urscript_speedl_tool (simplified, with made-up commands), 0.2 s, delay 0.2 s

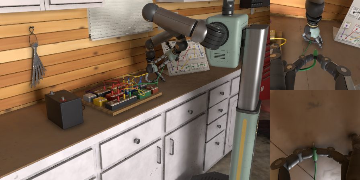R 128 657 2035, 10 99 3, 95 -11 28, 5, tips 0 -13 127, 23 87 141, 0 10 129, -23 89 140. L 217 445 1858, -29 60 75, 85 -19 48, 5, tips 0 13 144, 23 -87 141, 0 -10 146, -23 -78 145. Base. Camera 658, -1 33 94, 100 2 0

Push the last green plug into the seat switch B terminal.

right: speedl(in_tool([0.002, 0.004, -0.027, 0.00, 0.00, 0.00]), a=5)
right: rq_move(255)
right: set_thumb([0.000, 0.000, 0.000])
right: set_index([0.000, 0.000, 0.000])
right: set_middle([0.000, 0.000, 0.000])
right: set_ring([0.000, -0.012, 0.008])
left: speedl(in_tool([-0.013, -0.021, -0.029, 0.05, -0.10, -0.40]), a=5)
left: rq_move(255)
left: set_thumb([0.000, 0.000, 0.000])
left: set_index([0.000, 0.000, 0.000])
left: set_middle([0.000, 0.000, 0.000])
left: set_ring([0.000, 0.000, 0.000])
set_base([0.000, 0.000, 0.00])
